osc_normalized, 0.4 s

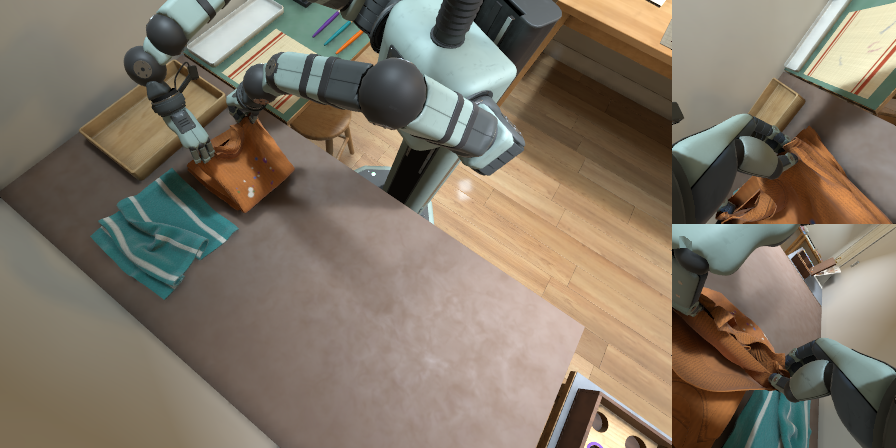R 573 -126 948, 6 0 -100, -22 98 -2, 1, tips 17 37 102, 18 51 106, 3 49 105, -11 44 102. L 437 -171 944, -2 5 -100, -36 93 6, 0, tips 12 -35 103, 18 -48 105, 4 -47 105, -11 -42 102. Base. Camera 556 383 1616, -23 -29 -93, -87 49 7

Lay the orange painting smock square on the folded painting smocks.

[0.063, -0.157, -0.166, -0.051, -0.015, 0.000, 0.99, 0.000, 0.000, 0.000, 0.000, 0.000, 0.000, 0.000, 0.000, 0.000, 0.000, 0.000, 0.000, 0.060, -0.158, -0.162, -0.047, -0.025, -0.001, 1.00, 0.000, 0.000, 0.000, 0.000, 0.000, 0.000, 0.000, 0.000, 0.000, 0.000, 0.000, 0.000, 0.000, 0.000, 0.000]
